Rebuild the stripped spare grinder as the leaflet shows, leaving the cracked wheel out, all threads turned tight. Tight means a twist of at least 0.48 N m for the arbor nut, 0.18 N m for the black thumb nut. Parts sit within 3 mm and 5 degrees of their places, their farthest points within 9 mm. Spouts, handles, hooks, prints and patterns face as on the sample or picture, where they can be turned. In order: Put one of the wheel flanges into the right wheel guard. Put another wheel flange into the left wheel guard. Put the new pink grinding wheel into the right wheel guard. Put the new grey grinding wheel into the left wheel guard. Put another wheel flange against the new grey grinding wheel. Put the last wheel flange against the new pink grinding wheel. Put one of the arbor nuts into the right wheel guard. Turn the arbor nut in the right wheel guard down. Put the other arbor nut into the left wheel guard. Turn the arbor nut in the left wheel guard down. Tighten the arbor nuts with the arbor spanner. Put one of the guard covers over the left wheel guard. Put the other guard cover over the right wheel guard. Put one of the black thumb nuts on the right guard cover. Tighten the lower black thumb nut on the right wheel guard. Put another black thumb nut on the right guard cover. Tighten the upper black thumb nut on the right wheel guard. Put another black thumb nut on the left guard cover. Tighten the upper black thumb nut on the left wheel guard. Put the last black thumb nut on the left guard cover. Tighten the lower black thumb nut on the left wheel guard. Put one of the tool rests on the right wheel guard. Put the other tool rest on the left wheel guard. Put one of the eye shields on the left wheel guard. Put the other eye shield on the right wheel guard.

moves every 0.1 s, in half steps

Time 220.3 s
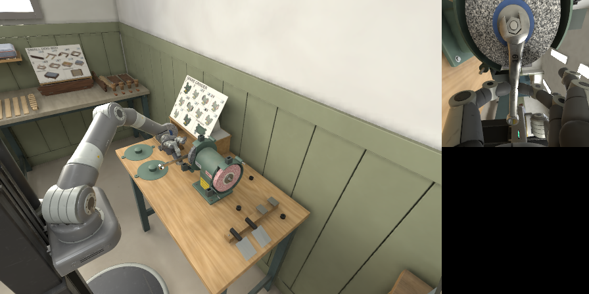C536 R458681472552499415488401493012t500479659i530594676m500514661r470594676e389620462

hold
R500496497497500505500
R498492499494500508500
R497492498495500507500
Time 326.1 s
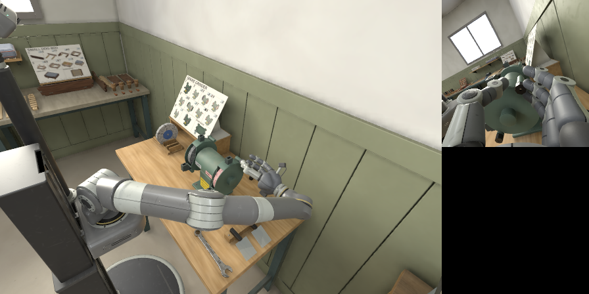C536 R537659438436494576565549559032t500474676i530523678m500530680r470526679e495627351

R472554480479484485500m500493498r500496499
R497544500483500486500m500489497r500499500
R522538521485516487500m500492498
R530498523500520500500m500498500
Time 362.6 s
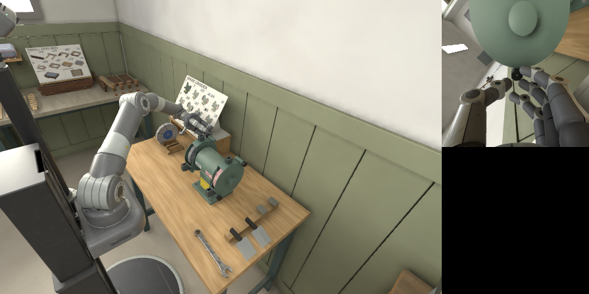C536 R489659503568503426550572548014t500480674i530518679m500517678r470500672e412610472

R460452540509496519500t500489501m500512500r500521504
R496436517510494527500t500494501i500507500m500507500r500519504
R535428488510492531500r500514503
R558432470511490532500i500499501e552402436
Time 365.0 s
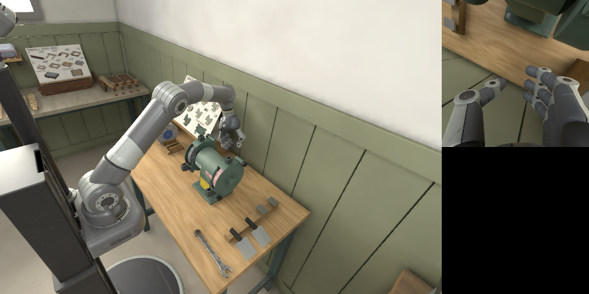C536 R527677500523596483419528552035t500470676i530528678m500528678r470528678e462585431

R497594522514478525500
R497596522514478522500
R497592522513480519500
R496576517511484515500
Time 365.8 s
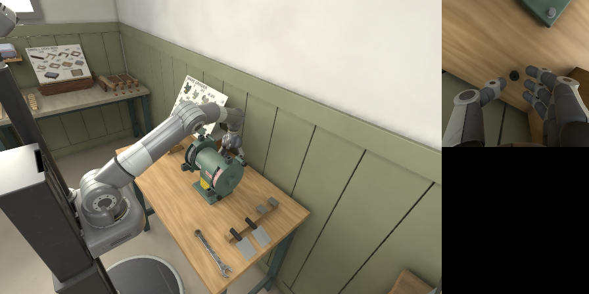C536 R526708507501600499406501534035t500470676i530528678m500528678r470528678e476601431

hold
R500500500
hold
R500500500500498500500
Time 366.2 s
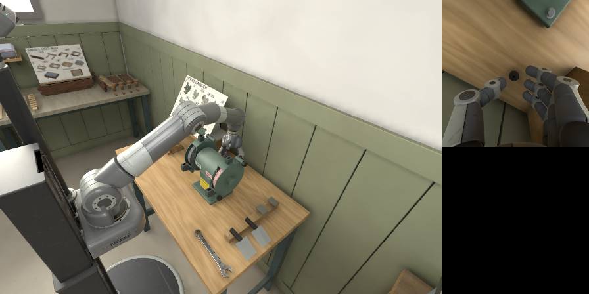C536 R526708507500600500406500534035t500470676i530528678m500528678r470528678e476601430

R501508498500494500500
R502516497500488500500
R501522498500488500500
R501526498500494500500
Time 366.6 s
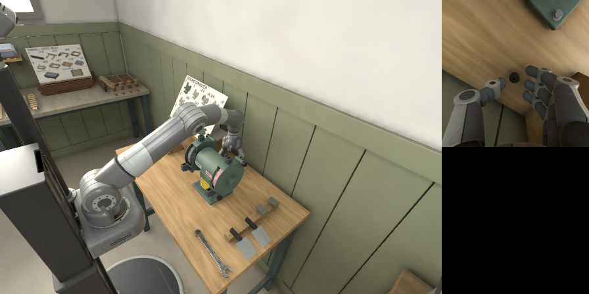C536 R526711507500600500404500527035t500470676i530528678m500528678r470528678e477602431

R501526498
R501524498
R500514500
R500504500501498498500
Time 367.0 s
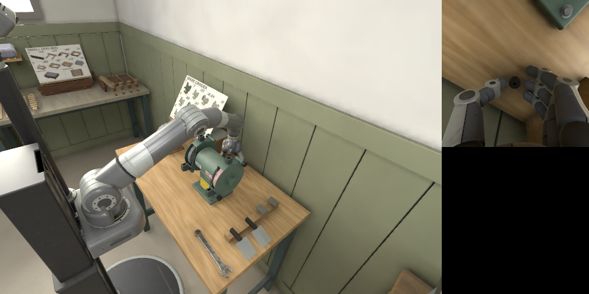C536 R526716507500600500404500526035t500470676i530528678m500528678r470528678e478605431

hold
R500500500500500500500
hold
R500500500
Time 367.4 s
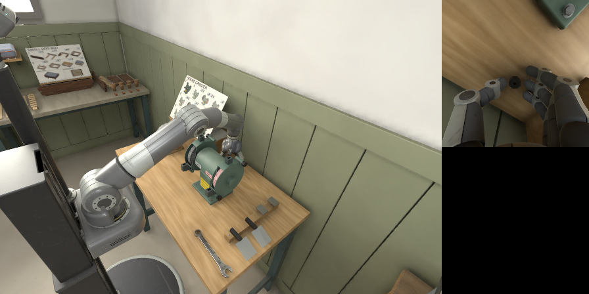C536 R526716507500600500403500526035t500470676i530528678m500528678r470528678e478605431

Rt500504500i500496500m500497500r500496500
Rt500512500i500488500m500489500r500489500
Rr500489500
Rt500503499i500499500m500499500r500499500
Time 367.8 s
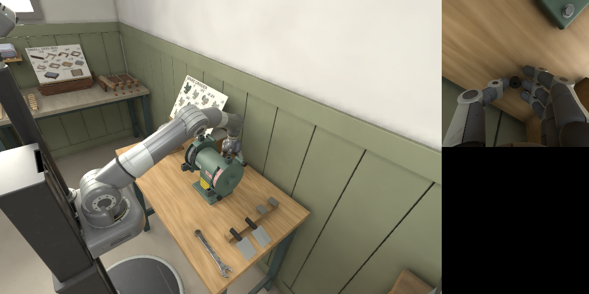C536 R526716507500600500403500526021t500477676i530520678m500521678r470520678e478604431

Rt500505498i500499499m500498499r500498499
Rt500509496i500498498m500495498r500498498
Rt500510496i500495498m500493498r500495498
Rt500509497m500492498
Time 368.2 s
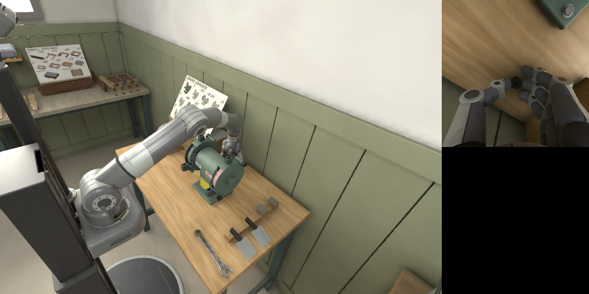C536 R526716507500600500403500526019t500480675i530518677m500523678r470518677e478604431

Rr500497500
Ri500498500m500490497
Rt500506498
R500498500m500489496
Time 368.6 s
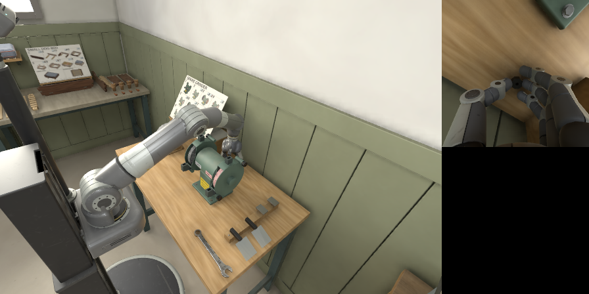C536 R526716507500600500403500526019t500481674i530515676m500524679r470515677e478604431

R500484500
R501464498
R514440490498496499500
R528422481497492498500
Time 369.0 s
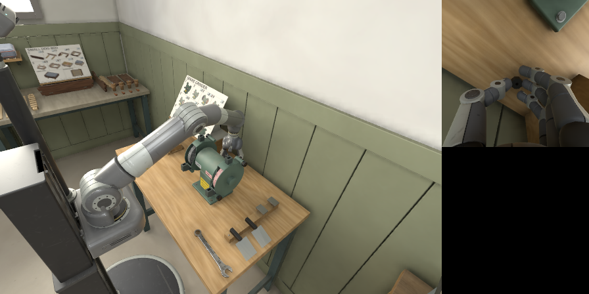C536 R527708506501600500403501525019t500481674i530515676m500523678r470515677e477601430

R536410474496486495500
R531404473496482492500
R511400484492480490500
R486398495494480488500e465448487
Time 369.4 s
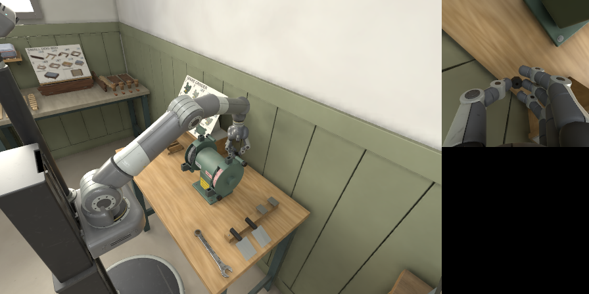C536 R533687501507600497401507512019t500481674i530515676m500523678r470515677e473592426

R465398505493482485500e455442488
R455400505493484483500
R448406512494486481500
R442410516494490481500
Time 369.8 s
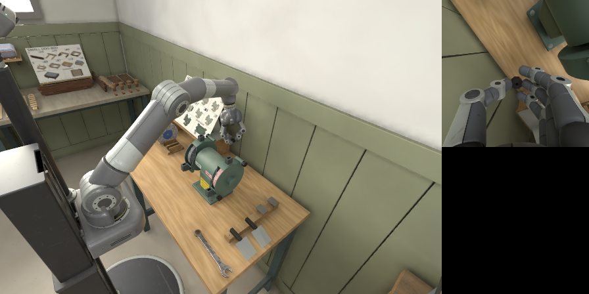C536 R525665502520598495402520499019t500481674i530515676m500523678r470515677e461578423

R438412515493492478500
R432416513494494477500
R420426512494498474500
R413442510494502474500t500506499m500488497r500499500
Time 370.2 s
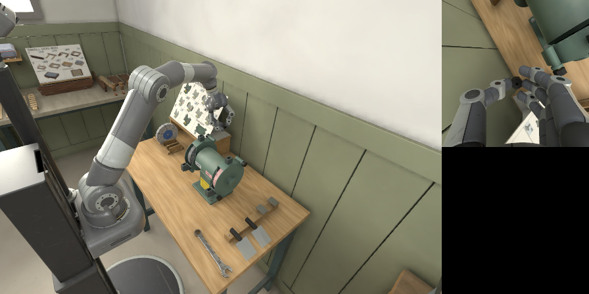C536 R510647505538592492407537493019t500481674i530515676m500523678r470515677e445567421

R402470504492506473500
R395496497492508470500
R399526490492512470500
R407550486492516470500t500508498i500498500m500488496r500499500
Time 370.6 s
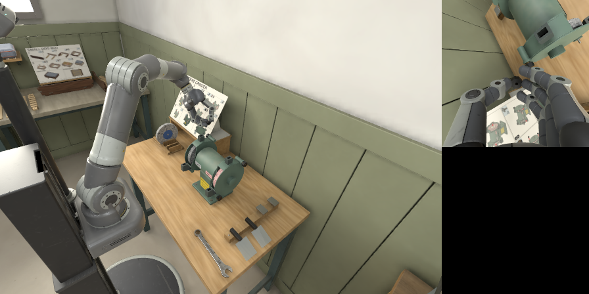C536 R488645505557581485418557496019t500480675i530515676m500523679r470514676e431562422

R419566483489518470500
R428574481489518470500
R437576482488520472500t500509497m500487496r500498500e487540574
R442576481488522472500e487552584
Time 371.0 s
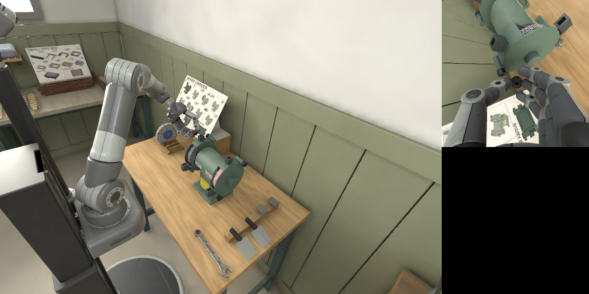C536 R472660500571564471433574502019t500481676i530513676m500523679r470513676e425567434

R447578482487522474500
R448576483487522474500
R449574482487522474500
R453574479484524474500t500508498m500486496
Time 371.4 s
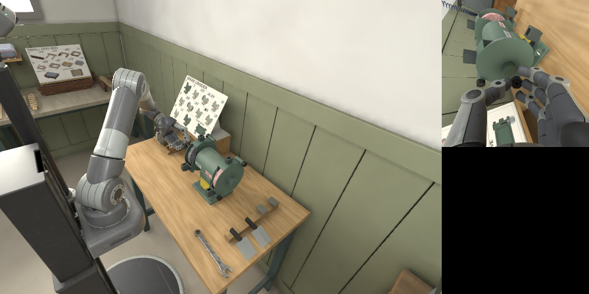C536 R460676496576545453450587504019t500481676i530513676m500523679r470512676e419582453

R456576476484524477500t500507498
R464576472484524477500m500487496r500501500
R491566464484524477500t500506498m500489496
R519552459485522480500t500505498i500501500r500502500e501574540
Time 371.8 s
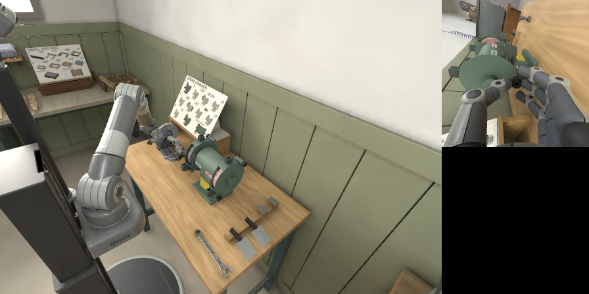C536 R453691489572524435468595500019t500481676i530513676m500523679r470512676e412601468

R535528461489518485500i500501501m500490497
R538510470492512490500
R521500483496506495500t500506498m500488496
R506500495t500507498i500499500m500487496r500499500
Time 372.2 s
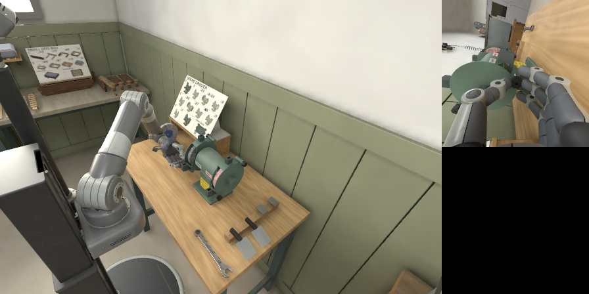C536 R460695483567514427477597497019t500480676i530514677m500523679r470514676e414609471

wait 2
Rm500489496
Rt500506498m500490497
Ri500501500r500501500
Rt500505498
Rm500491497
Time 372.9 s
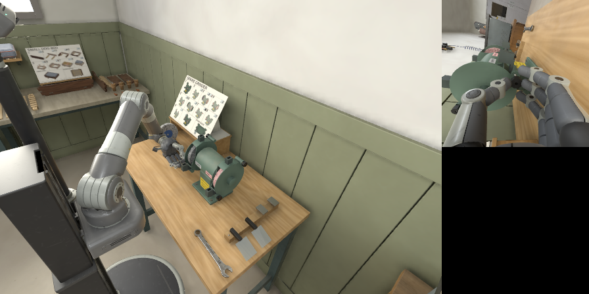C536 R460695483567514427476597497019t500480676i530514677m500522679r470513676e414608471

R501500498
R502502497t500506498m500489497
R505502493t500507497i500499499m500488496r500499500
R506500492t500508497
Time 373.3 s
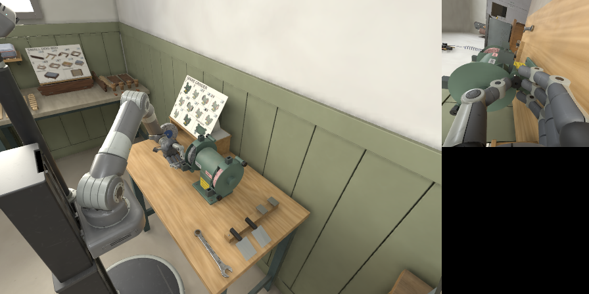C536 R461695482567514427476597497019t500480676i530514676m500522679r470513676e415608471

R507498493i500499500
R506500495t500508497m500487496
R505500493t500509497i500499500r500499500
R505500493
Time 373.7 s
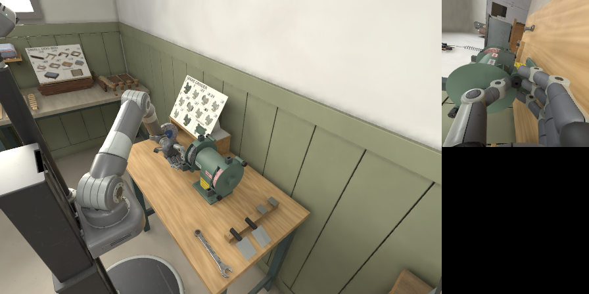C536 R462695480567514427476597497019t500480676i530513677m500522679r470512676e416607471

Rt500508498
R501500498m500489496
Rt500507498i500501500r500501500
Rt500506498
